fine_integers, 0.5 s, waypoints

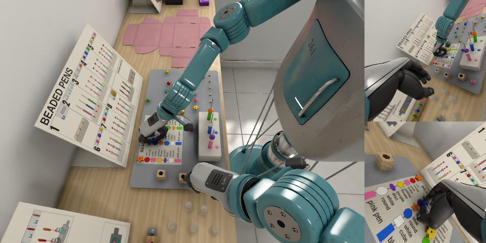R 557 53 6, 0 0 -100, 94 33 0, 4, tips 18 32 106, 18 59 108, 6 43 71. L 392 280 212, 0 0 -100, -86 50 0, 20, tips 15 -29 125, 24 -64 125, 7 -65 126. Base. Camera 438 398 660, 2 -55 -84, -100 -3 -1
55687,5270,594,18120,25612,10,434,1762,3207,10647,1808,5933,10841,616,4347,7072,39235,28012,21183,-15645,27230,-72,2037,1518,-2914,12456,2384,-6411,12542,694,-6491,12578,0,0,0

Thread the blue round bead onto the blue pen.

53688,5211,6594,18011,25686,18,279,1760,3281,10598,1822,5760,10773,604,4336,7156,39263,28045,21183,-15534,27291,-21,2040,1517,-2873,12454,2383,-6480,12546,692,-6496,12575,-12,71,4
